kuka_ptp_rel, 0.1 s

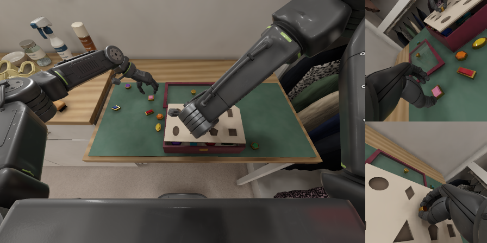R joints 124 8 -131 134 69 -78 155, 398 -78 117, 8 -3 -100, 86 -51 9, 8, tips 13 29 104, 20 50 105, 6 50 105, -9 35 47, -18 35 43. L joints 80 37 -92 64 122 -60 -69, 597 160 62, 0 -3 -100, -11 99 -3, 39, tips 12 -14 105, 19 -65 105, 5 -65 105, -8 -34 56, -18 -33 50. Torso joints 742. Base. Head 0 57. Camera 124 1 538, 54 0 -84, 0 -100 0

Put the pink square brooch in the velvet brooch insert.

R: PTP_REL {A1 -0.28, A2 -0.23, A3 -0.41, A4 0.16, A5 -1.09, A6 -0.08, A7 0.49}
R: GRIP(0.0)
L: PTP_REL {A1 -0.48, A2 -0.14, A3 0.02, A4 -0.26, A5 -0.04, A6 0.29, A7 -0.36}
L: GRIP(38.6)
